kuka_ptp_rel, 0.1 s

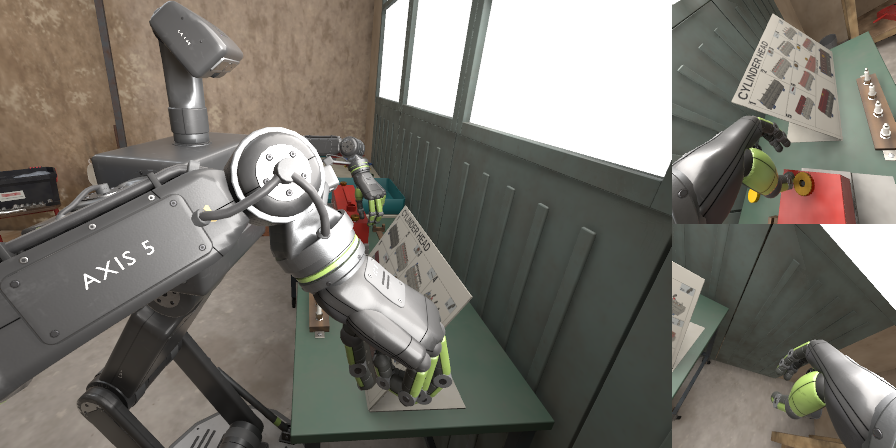R joints 102 80 -76 125 81 -84 44, 412 -325 1136, -1 0 -100, 100 1 -1, 25, tips 15 27 124, 24 67 126, 6 67 125, -10 40 66, -21 39 60. L joints 110 107 -106 123 105 -63 -32, 321 385 1008, 0 1 -100, -72 70 0, 36, tips 9 -23 124, 24 -75 125, 6 -75 125, -10 -40 66, -21 -39 60. Torso joints 448. Base. Camera 400 -566 1403, -16 90 -40, 98 19 3

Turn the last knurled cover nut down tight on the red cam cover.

R: GRIP(24.9)
L: PTP_REL {A1 -0.11, A2 0.17, A3 0.13, A4 0.65, A5 -0.24, A6 0.09, A7 0.53}
L: GRIP(34.3)
L: SET_thumb({thumb_x 1.2, thumb_y 0.4, thumb_z -0.1})
